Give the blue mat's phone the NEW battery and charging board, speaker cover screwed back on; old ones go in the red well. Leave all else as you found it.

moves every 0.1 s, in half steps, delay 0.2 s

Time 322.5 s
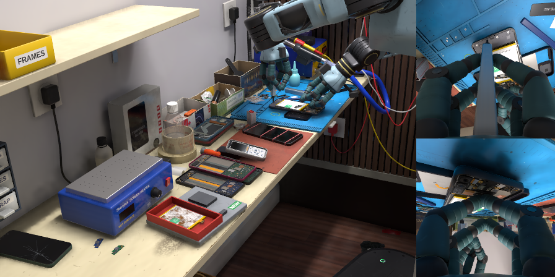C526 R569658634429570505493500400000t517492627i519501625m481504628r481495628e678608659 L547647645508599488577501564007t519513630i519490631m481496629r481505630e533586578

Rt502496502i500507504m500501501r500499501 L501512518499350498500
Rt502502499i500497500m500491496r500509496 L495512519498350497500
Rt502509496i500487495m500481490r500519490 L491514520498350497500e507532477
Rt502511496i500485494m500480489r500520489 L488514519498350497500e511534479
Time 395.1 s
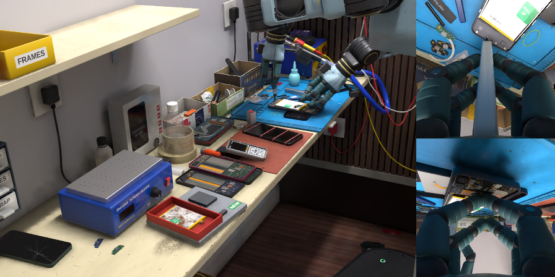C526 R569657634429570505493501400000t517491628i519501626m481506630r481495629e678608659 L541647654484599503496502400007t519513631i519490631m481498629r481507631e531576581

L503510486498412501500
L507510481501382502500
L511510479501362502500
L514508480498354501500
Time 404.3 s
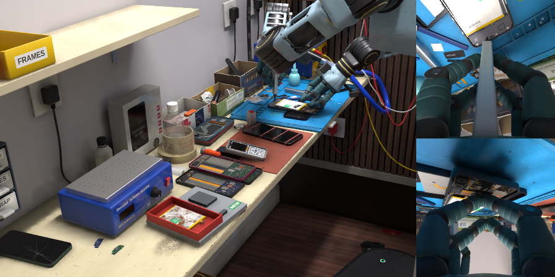C526 R569657634429570505493500400000t517492628i519501626m481506630r481496629e678608659 L544646658493599516414502448007t519513631i519490631m481498628r481508631e539598574

L498492501500512500500
L505490504500548500500
L511492507500590500500
L518496506500622500500
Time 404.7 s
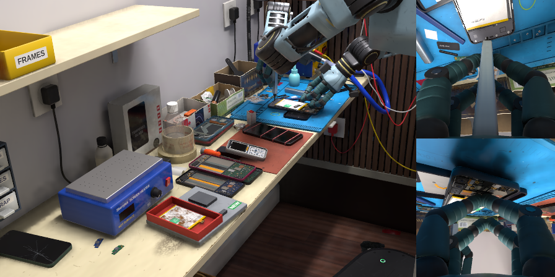C526 R569657634429570505493500400000t517492628i519501626m481506630r481496629e678608659 L543646658491599514422502437007t519513631i519490631m481498628r481508631e540599574

L520500502500642500500
L521500496500650500500
L519500489500652500500i501525486
L518500484500652500500i501525486
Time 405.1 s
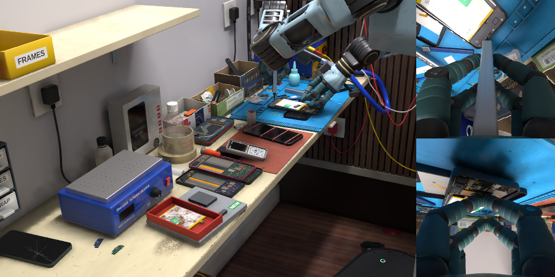C526 R569657634429570505493500400000t517492628i519501626m481506630r481496629e678608659 L547645659501599516400501500007t519513631i519490631m481498628r481508631e537596574

L514500477502654499500i501525486
L510500475499654498500i501525486e497480514
L507500473499654498500i501525486e500480516
L501500471499654498500i501525486e503478520
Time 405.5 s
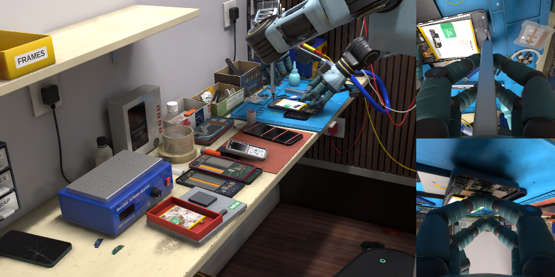C526 R569657634429570505493500400000t517492628i519501626m481506630r481496629e678608659 L550645655513599510436501577007t519513631i519490631m481498628r481508631e534592574

L498500471500652500500i501525486e501476518
L491500470500652500500i501525486e501476518
L487500471500652500500i501525486
L482500474500654500500i501525486
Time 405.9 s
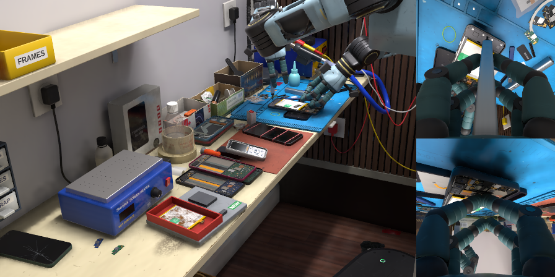C526 R569657634429570505493500400000t517492628i519501626m481506630r481496629e678608659 L550645650516599496519501598007t519513631i519490631m481498628r481508631e534588577

L478500479500654500500i501525486
L473498483500654500500i501525486
L472500489498654501500i502525486
L471500494498654501500i502525486
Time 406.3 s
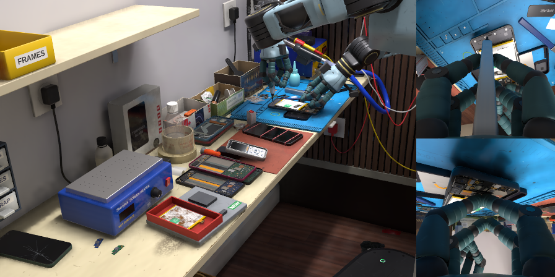C526 R569657634429570505493500400000t517492628i519501626m481506630r481496629e678608659 L547645646507599485588501548007t519513631i519490631m481498628r481508631e533584579

L473500502498652501500i502525486
L476500507500652500500i502525486
L479500512500652500500i502525486
L483500518500654500500i502525486e483488487
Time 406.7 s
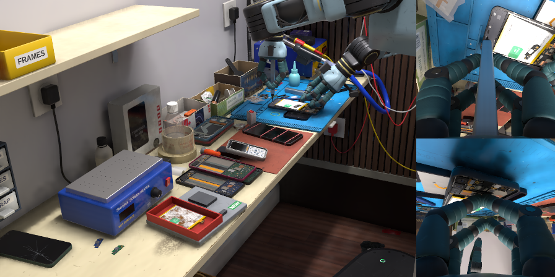C526 R569657634429570505493500400000t517492628i519501626m481506630r481496629e678608659 L542645645492599485593502463007t519513631i519490631m481498628r481508631e532580580

L487500522498654501500i502525486
L490500522498644501500i502525486
L493504516498604501500i502525486
L496508509499556498500i502525486
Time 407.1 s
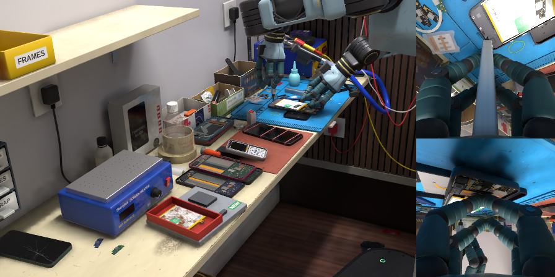C526 R569657634429570505493500400000t517492628i519501626m481506630r481496629e678608659 L539645649483599497531502405007t519513631i519490631m481498628r481508631e529578578

L499514503i502525486
L498518501i502525486
L500514500i502525486
L499512498500500500500i502525486
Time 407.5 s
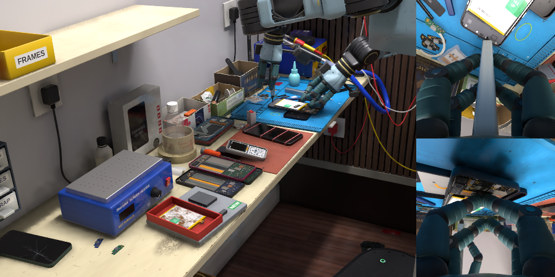C526 R569657634429570505493500400000t517492628i519501626m481506630r481496629e678608659 L539646651483599502496501400007t519513631i519490631m481498628r481508631e528577577

Li502525486
Li502525486
Li502525486
Li502525486
Lt500488495i502519490m500511494r500482490
Lt500491497i502515493m500507497r500486493
Lt500493498i502512495m500505498r500489495
Lt500495498i502510496m500503499r500491496
Li502509496m500502499r500493496
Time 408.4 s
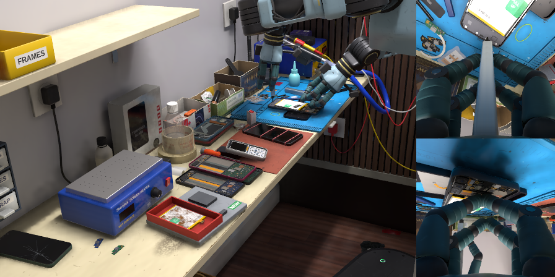C526 R569657634429570505493501400000t517491628i519501626m481506630r481496629e678608659 L539647651484599503496502400007t519513631i519490631m481498628r481508631e528577577

L500510500499498498500t500496499i502508497m500501500r500494497
L503510501500498496500i502507497m500501500
L504512500499500491500t500497499i502506498m500501500r500495498
L504512500499500491500i502506498r500496498
L503510501499500491500i502505498m500501499
Li501505498
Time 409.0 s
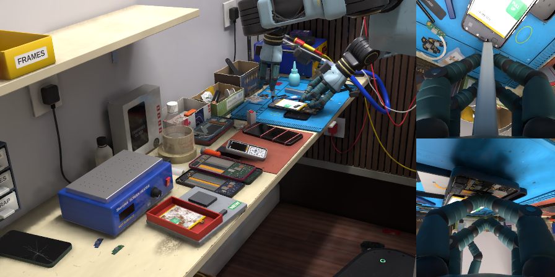C526 R569657634429570505493501400000t517491628i519501626m481506630r481496629e678608659 L539647651486599503496502400009t518514631i519489631m481495630r481508631e528577577

Li501505498r500497499
Li501505498
Li501505499m500501500
Lt500497499i501505499
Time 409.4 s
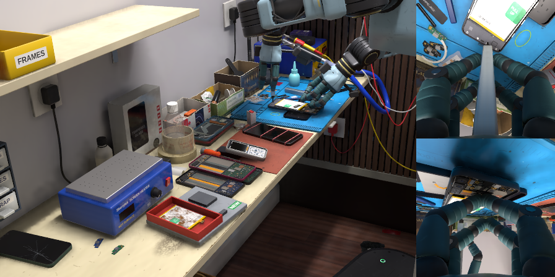C526 R569657634429570505493501400000t517491628i519501626m481506630r481496629e678608659 L540647651490599502496502400009t518514631i519489631m481494630r481507630e528578577

Li501505498
Li501505498r500498499
Li501505498
L499508498t500495499i501506498m500503499r500497499
